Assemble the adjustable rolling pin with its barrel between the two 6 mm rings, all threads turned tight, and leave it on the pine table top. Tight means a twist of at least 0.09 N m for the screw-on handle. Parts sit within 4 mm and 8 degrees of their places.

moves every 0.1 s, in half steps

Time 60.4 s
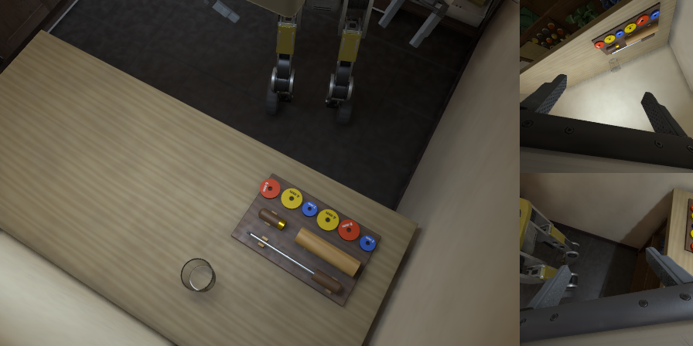C569 R482725452573564478494474404110e420692533 L574702407445561442538456418110e660712452

hold
B500500494
B500500479
B500500461
R498500500 L496500501 B500500449
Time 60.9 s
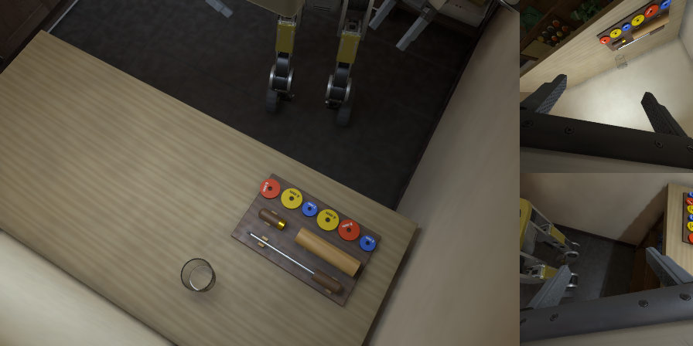C569 R477725458571564472486474404110e421692541 L565702405440560447531456415110e656712446

R499500502 B500500446
B500500453
B500500468
L502500500 B501500487
R501500498 L504500499 B507500495
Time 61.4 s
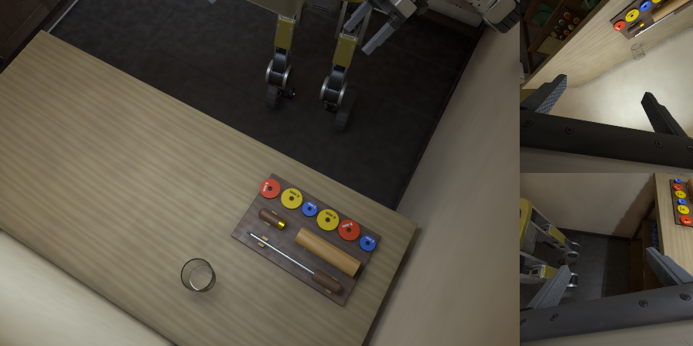C569 R470725467567564463474474407110e426692559 L550702404435561455520456412110e644712430

B518500493
B531500486
B542499480
L497502497 B551499474
B557498471
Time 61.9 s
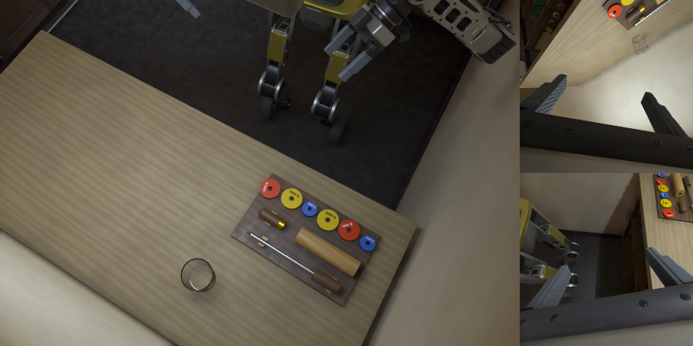C569 R460725455565564459469474409110e421692550 L537702388432560459515456411110e632712408

B562498469
L498500499 B564498468
B563498469
B560498470
B554499473
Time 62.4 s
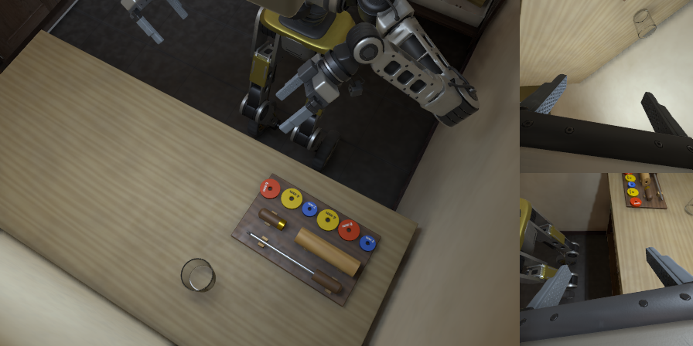C569 R437726433559564451457474413110e411692533 L504702356427561468503456410110e604712368

B547499476
B537499481
L502498501 B526500487
B514500493
hold
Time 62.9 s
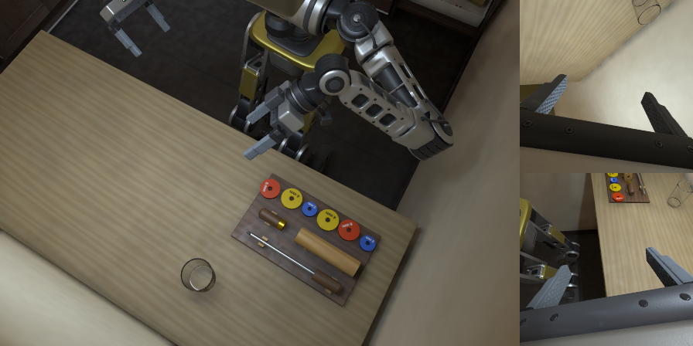C569 R427726425557564448453474416110e406692525 L490702344426561472498457410110e587712348

hold
hold
hold
hold
hold
hold
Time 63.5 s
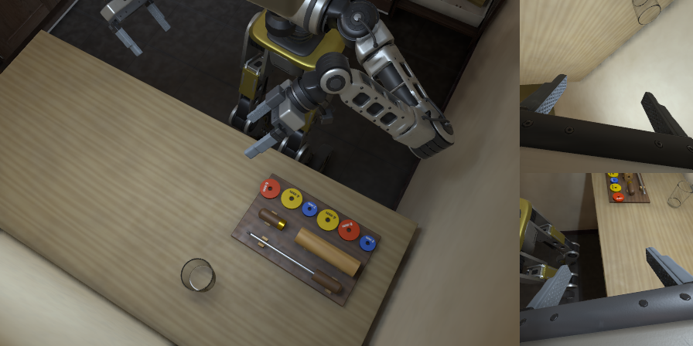C569 R427725425557564448453474416110e406692525 L490702345426561472499456410110e587712348

R514508484502504500460 L508510490501502498460
R528518466504508501500 L516522475503504495460
R547528449508512500500 L525536461504508491460
R558536436510518499500 L533546450505510488466
R562538428511520501500 L538554445507510486500
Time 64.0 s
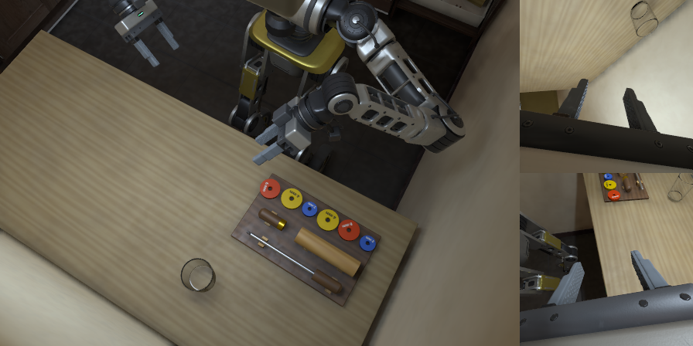C569 R436731415552567447445479419070e398701515 L495709337428566478491459409043e595712353

R564536426511520501500 L541556442507510486500
R564538426510520499500 L541556442507510486500
R564538426510522499500 L541556442504510484500
R566538425511522501500e496556363 L541556442504512484500
R566538425511520501500e509546364 L541556442507512486500
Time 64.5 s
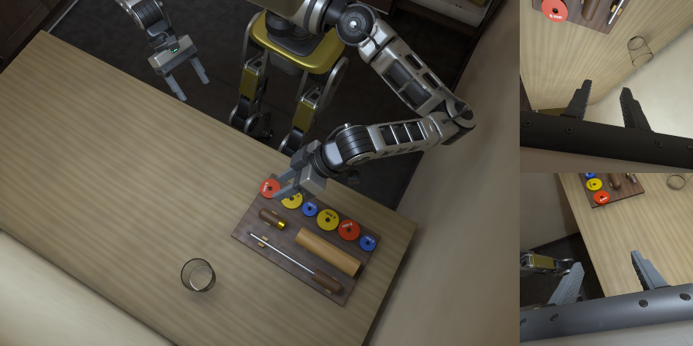C569 R454742395542573446431486429070e391722481 L506724321436576489476467409043e600712357

R564540426510520499500 L540556440507510486500
R564540428512520499500 L539554441506510484500
R564538428513520501500 L541554442504510484500
R564540428511520501500 L541556442504510484500
R564540428511520501500 L541554442506510484500
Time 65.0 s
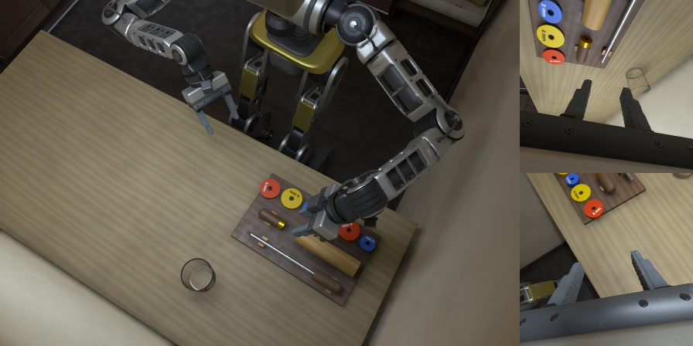C569 R472752375532579447419493441070e402733447 L518740305447585500463477410043e594717353

R564540428510520499500 L540554440507510486500
R564538428510520499500 L540554440505512486500
R564540428511520501500 L543554442504512484500
R564540428511520501500 L543554442504510484500
R563540430510518499500 L539554443505508486500
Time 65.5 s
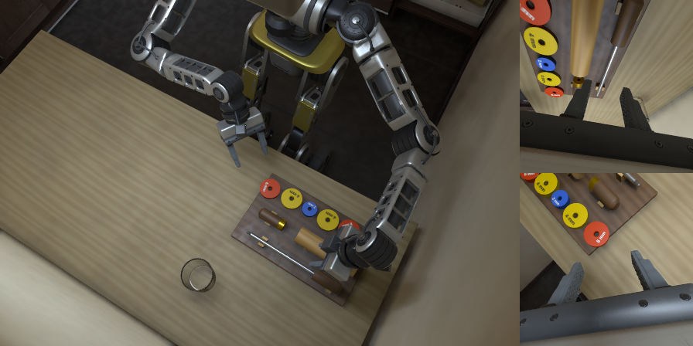C569 R490763355521584451410497457070e424736424 L529754289459591510451488414043e581719347

R558542436510518499500 L534554448505508486500
R550546444508516500500 L528554458503508489500
R530546463504510499500 L518548475500504494500
R511542485502504500500 L508538490499500496500
R501526498 L501520498
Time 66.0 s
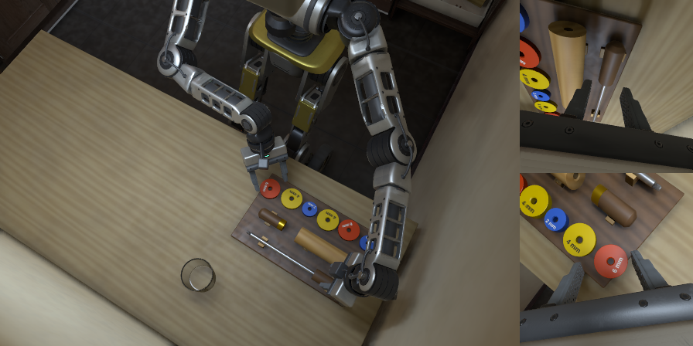C569 R501774343516587454406500467070e440737416 L535767280467593516446495416043e567717342

R500510500
hold
hold
R495506497 L494518501
R493514496 L488538503
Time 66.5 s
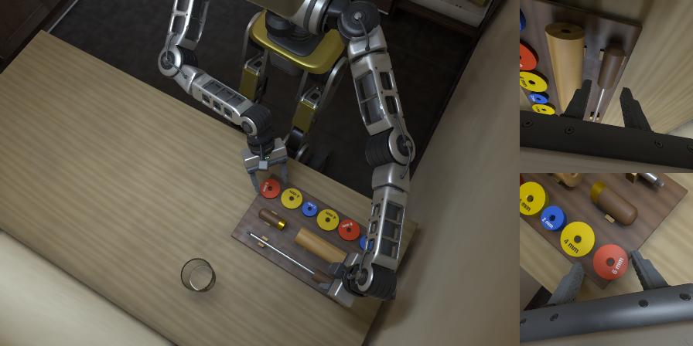C569 R501776342516587454406500467070e440738417 L535770280467593515446495416043e567718342

R495522495 L484548504
R499524494 L486548503
R502520493 L490540502
R503516495 L494530501
L496516501
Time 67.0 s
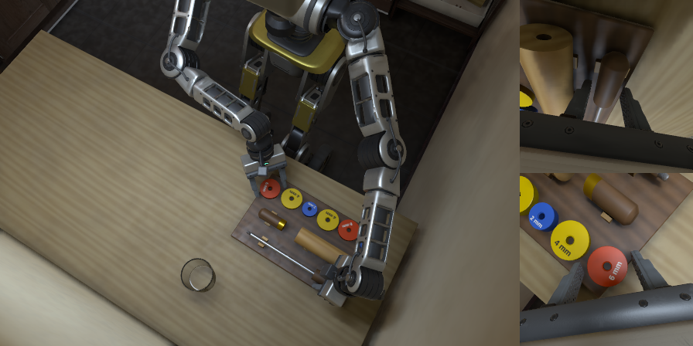C569 R501782341516587454406500467070e441739417 L532781281467593515446495416043e564722343

hold
hold
R500500498500500500460 L500500500500500500460
R500500498500500500460 L500500500500500500460
R498500500500500500460 L500500500500500500470
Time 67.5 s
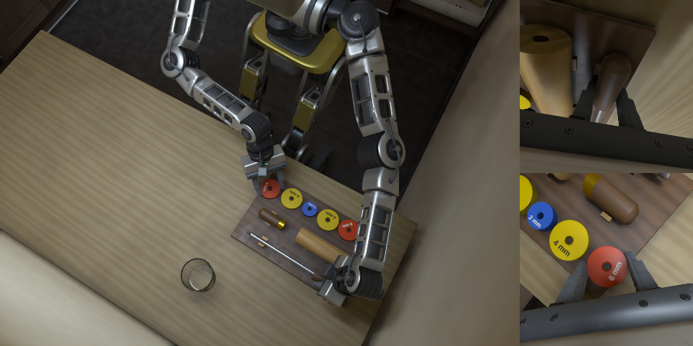C569 R501782341516587454406500467055e441739417 L532782281467593515446495416030e563723343

R500500500500500500490
R500500500500500500490
R500500500500500500490
hold
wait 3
R500478500 L500482500
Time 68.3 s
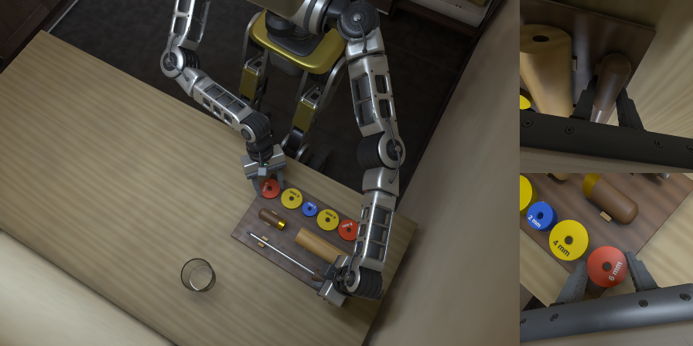C569 R501782341516587454406500467055e441739417 L532782281468593515446495416030e563723343

R500454500 L500460500
R498432500 L500438500
R494422501499500496500 L497428503499500502500
R479428505495502487500 L487428505493500506500
R459440510491506480500 L474434513488500509500
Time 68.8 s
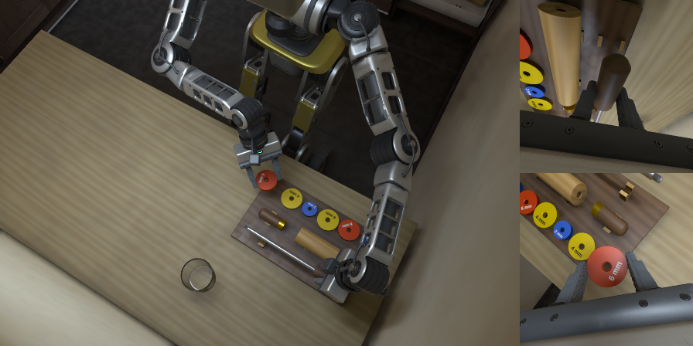C569 R499765341519586452405503468055e436734416 L531767281466593513446492416030e570719343

R448454513489508472500 L459446519481500515500
R442464515488508468500 L452460523476500519500
R440468515488508468500 L449466525474500519500
R440468515488506468500 L447464526474500521500
R440468515488506468500 L449464525474500521500
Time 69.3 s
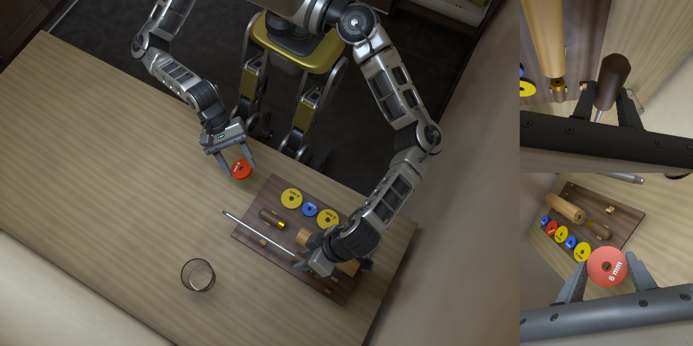C569 R481753346540569440408530473055e420740431 L517754288450586490451463421030e585721349

R438468516487508466500 L449466525476500519500
R438466516488508468500 L449464525476500519500e525508516
R437466514486508469500 L449464525474500519500
R437466514486508469500 L449464525474500519500
R436466516488508468500 L451464525474500519500
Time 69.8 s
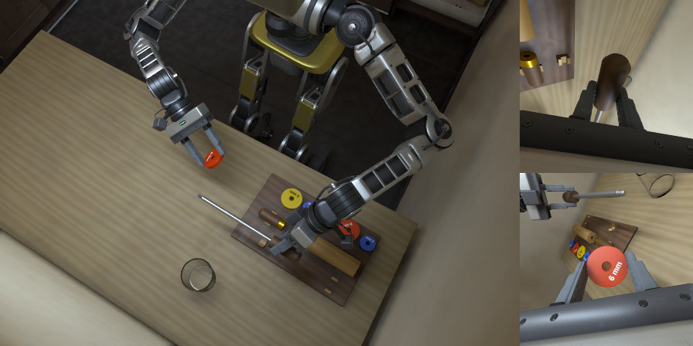C569 R466745350552549430418551474055e410746449 L504746294438573472459439432030e592723354

R436466516488508468500 L451464525474500521500
R436466514487508466500 L451464525474500521500
R436466514487508466500 L451462525474500519500
R434466517486508469500 L449462527474500519500
R434466517486508469500 L451462527476500519500
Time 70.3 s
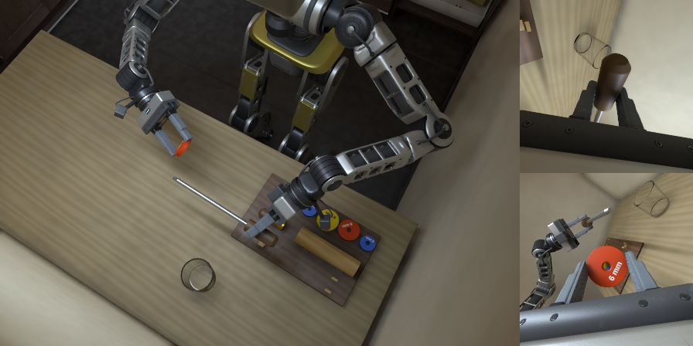C569 R446735355558520421437573472055e407749464 L489735302426549455474416452030e594725356

R434464517488508468500 L451462527476500519500
R436464516488508468500 L451462527474500519500
R434464517488508468500e521524519 L452462529474500519500
R434466517485508467500e524524512 L454462528474498519500
R436468516486508469500e521520509 L455466526476498519500
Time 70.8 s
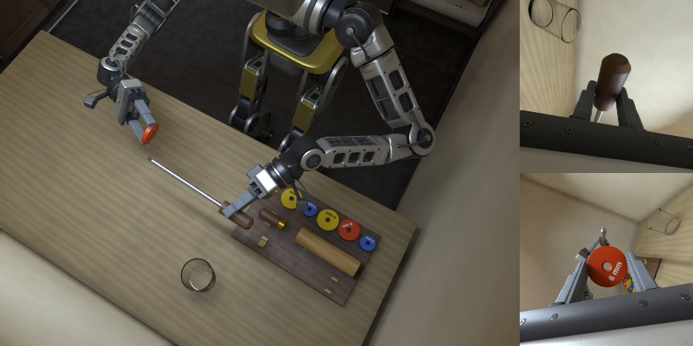C569 R427725359554492416459585466055e411755471 L476724309420523445490404473030e586735356

R448474513490506476500 L464472522481500515500
R463480509494504483500 L475478515486500510500
R481488505497502488500 L487488507491500504500
hold
hold
hold
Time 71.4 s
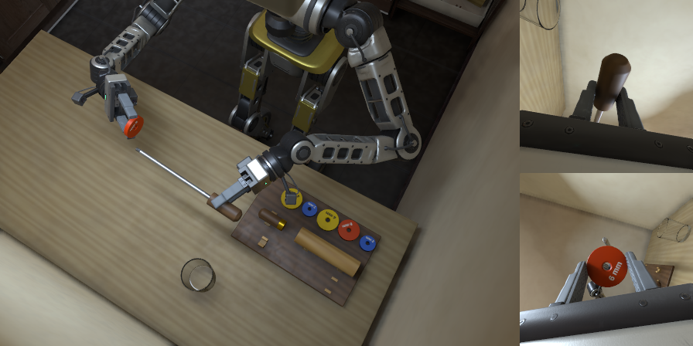C569 R420721361550483415469588464055e414757472 L471721312418513444496402482030e580742358

hold
hold
R502500500 L500498500500500502500
hold
L500500502
hold
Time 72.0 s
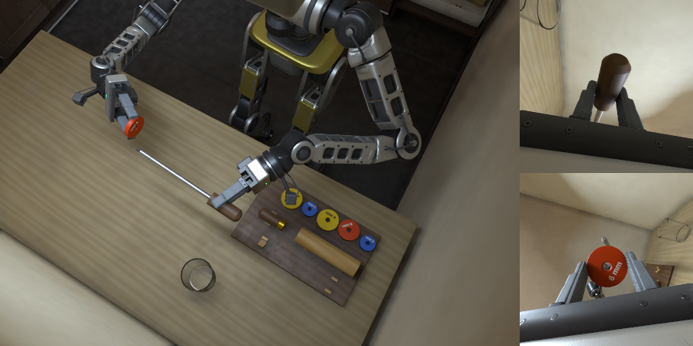C569 R421721361550483415469588464055e414757472 L471721312418513444496402482030e580742358

hold
hold
B499500503
B498500510
B497500520
R502498500 L502498500 B495500531
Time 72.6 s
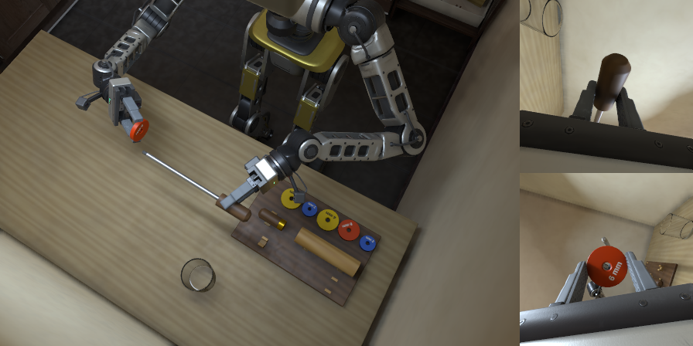C569 R424721359553483417470588463055e414757469 L476721312420513441497402482030e584742360

B493500541
L504498499 B492500550
R502500500 B491499558
B490499565
B489499570
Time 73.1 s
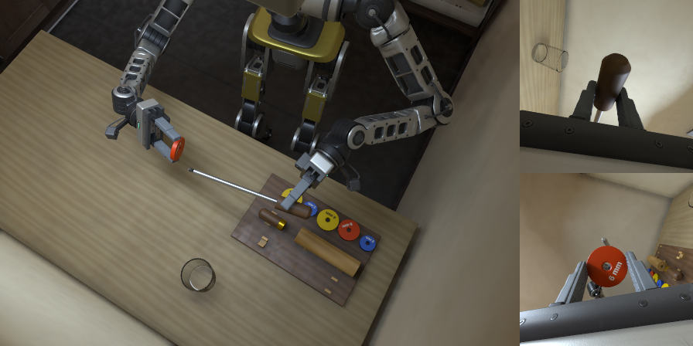C569 R451721345570483431479588457055e415757452 L512721311435513425501402482030e604742380

L502500501 B488499574
R502500500 B487499577
L500498502500498500500 B487499579
B488499579
B488499577
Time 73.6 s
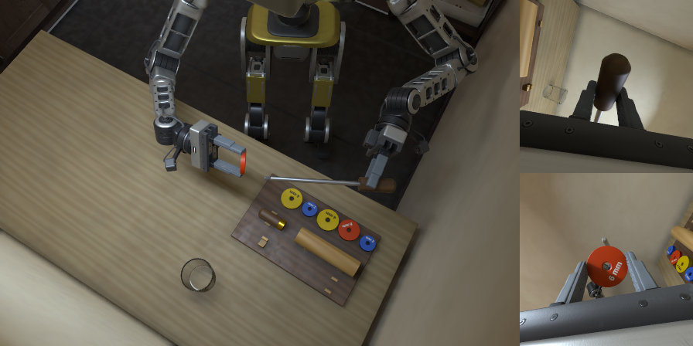C569 R490721337587483454493588453055e424757430 L558721323461513409506402483030e625742416

B488500573
B489500568
B490499562
L498500499 B492499555
R496500501 B493500547
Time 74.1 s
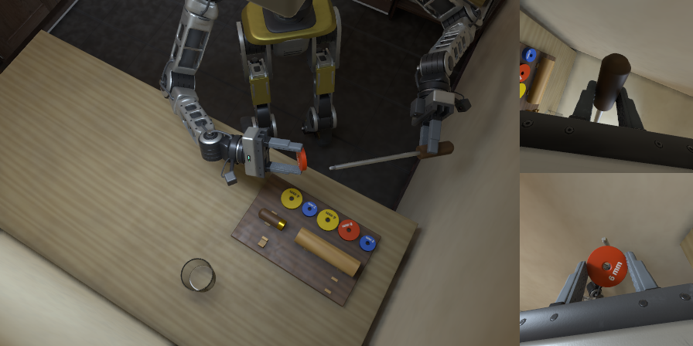C569 R521721339596483477504588452055e436757413 L591721342484513402510402485030e634742449

L500500498 B494500538
L500498498 B495500528
B497500517
R496500499 L495500497500502500500 B499500507
hold
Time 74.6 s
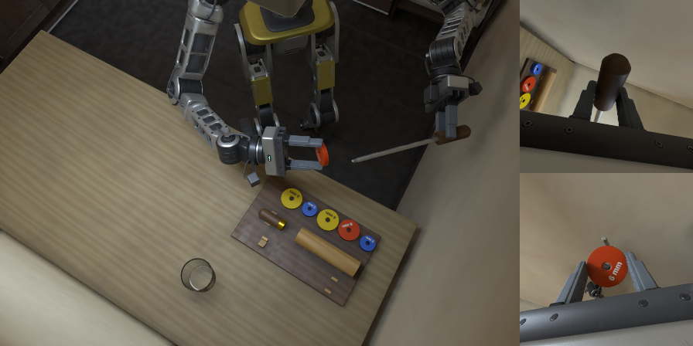C569 R531721342597483484508588453055e441757407 L600721349490513401511402486030e636742462

hold
hold
hold
R514490484
R529480470
R540476463500502500500
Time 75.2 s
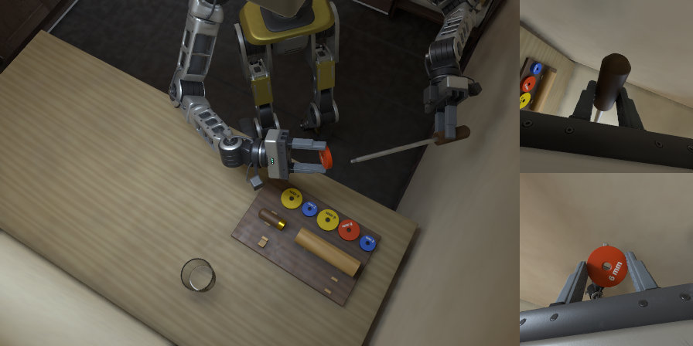C569 R532720339597483484508588453055e444755404 L600721349490513401511402486030e636742462

R542476462
R538484478
R532494494
R526500504
R525500508
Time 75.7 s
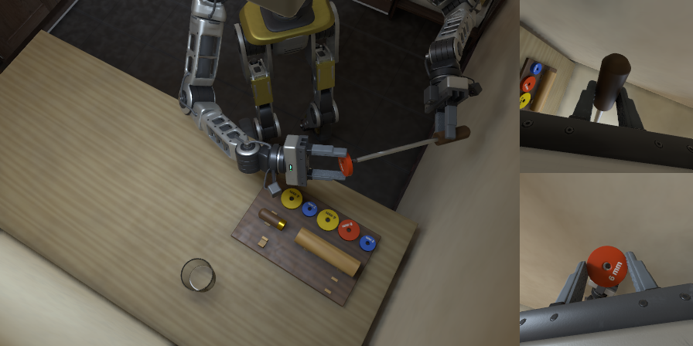C569 R543716334597483483507588453055e451753398 L600721349490513401511402486030e636742462

R525500508
R529502509
R532502511
R529502509
R517502504
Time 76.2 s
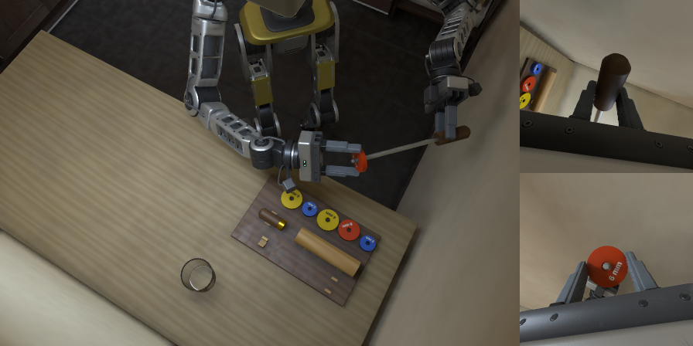C569 R551716336597483483507588452055e455753397 L600721349490513401511402486030e636742462

hold
hold
hold
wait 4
R498500500500500500516
hold
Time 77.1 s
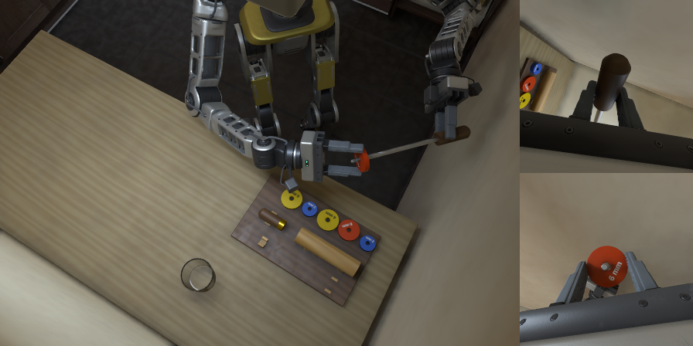C569 R552717336597483483507588453069e455753397 L600721349490513401511402486030e636742462

hold
hold
R489498497
R466498490
R444500483499500502500
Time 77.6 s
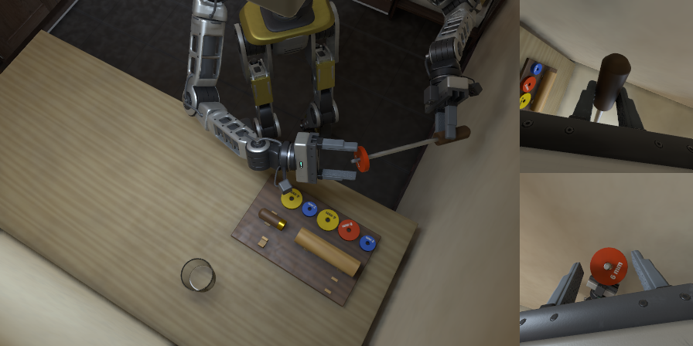C569 R547716335597483483507588453071e454753397 L600721349490513401511402485030e636742462

R434504476498500507500
R440512468493500514500
R457522461488500524500
R473532459483498531500
R482536461482498534500
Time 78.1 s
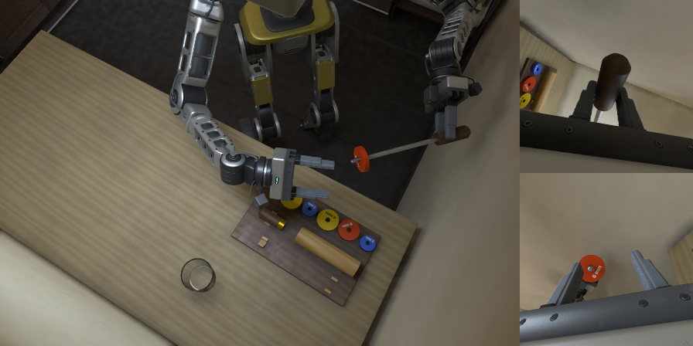C569 R534722325599501485491582443071e446746394 L600721349490513401511402485030e636742462

R487540464484498533500
R491542465484498533500
R495544466484500533488
R500544467482500534500
R500546467482498535500
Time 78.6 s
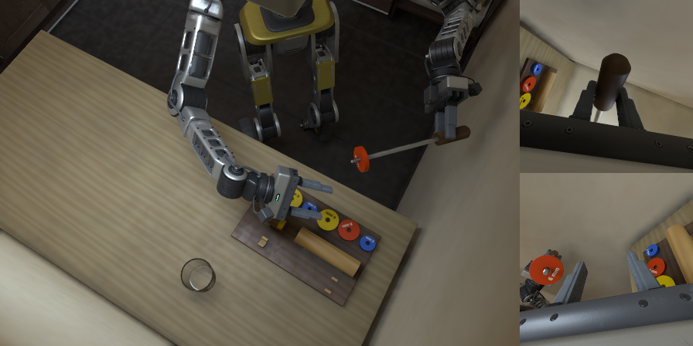C569 R533734316594529483468565431059e448738387 L600721349490513401511402485030e636742462

R502546468484498535500
R502546468484500533500
R504548468484500533500
R504548468484498533500
R504546468484498533500
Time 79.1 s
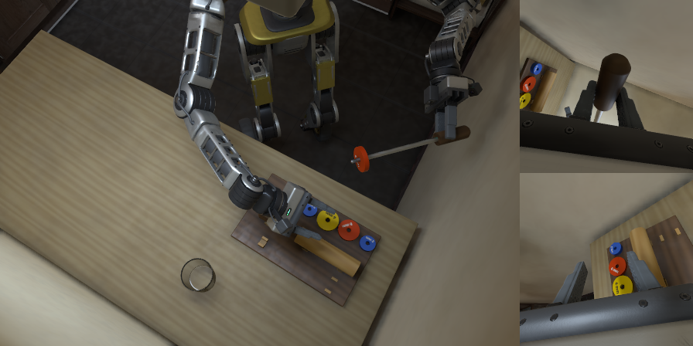C569 R534747307581554478452540422059e454730381 L600721349490514401511402485030e636742462

R504546468482500534500
R504548468482500534500
R505552470484500533500
R505554470483500531500
R502554475486498524500
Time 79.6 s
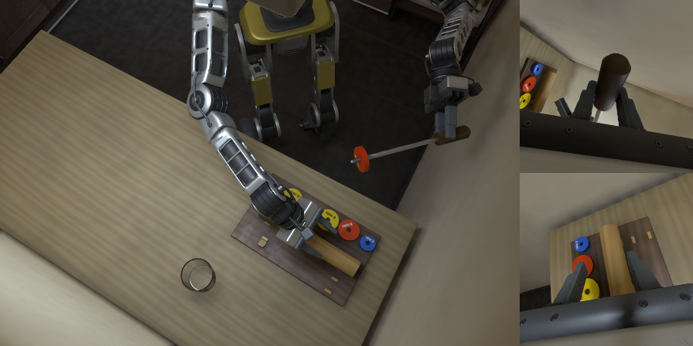C569 R535761298562572469445511417059e464725378 L600721349490513401511402485030e636742462

R500550485493500514500
R499536494498500507500
R500516500
hold
hold
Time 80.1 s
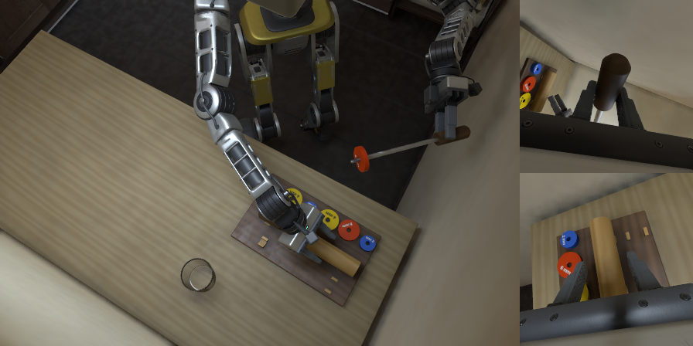C569 R535767297559574467445507417059e468726378 L600721349490513401511402486030e636742462

hold
R511502501
R517508502500498500500
R513524503
R502538501
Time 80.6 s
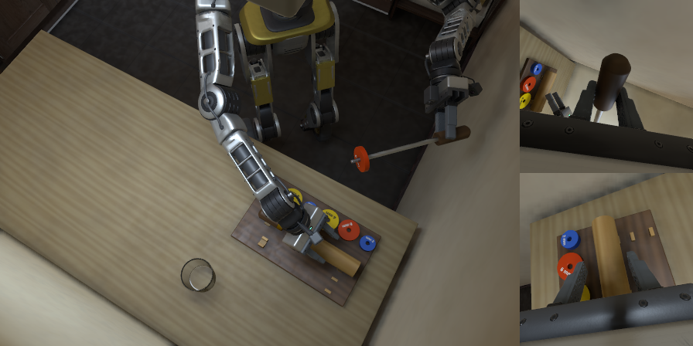C569 R537771297559574468446507416059e471726379 L600721349490513401511402485030e636742462

R499544502
R499542502
R499536502
R496526501
R498514500
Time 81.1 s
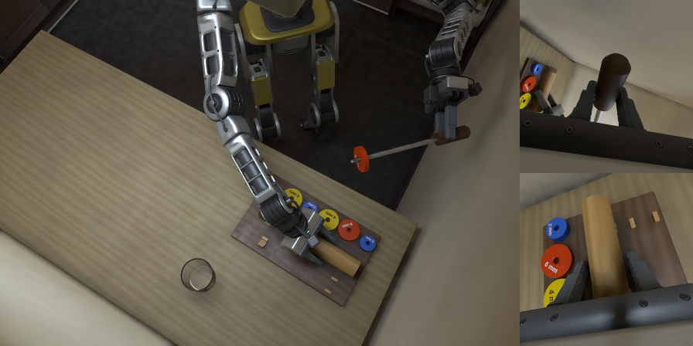C569 R537780298559574468446507416059e473729380 L600721349490513401511402485030e636742462

hold
hold
R500500500500500500460
R500500500500498500460
R500500500500500500460
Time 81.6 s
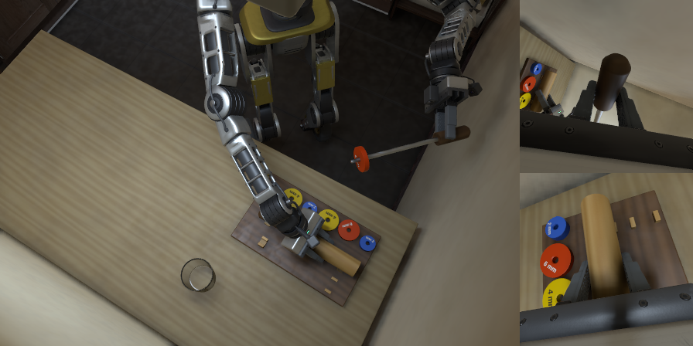C569 R537781298559574468446507416044e474729380 L600721349490513401511402485030e636742462

R500500500500500500490
R500500500500500500490
R500500500500500500490
hold
hold
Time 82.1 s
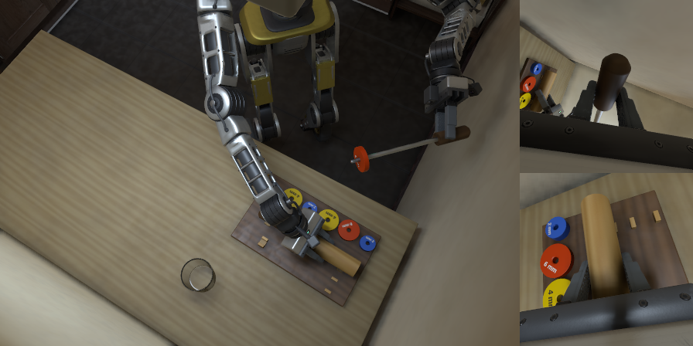C569 R537781298559574468446507416044e474729380 L600721349490513401511402485030e636742462

hold
hold
R500476500
R500452500
R499428502498498500500
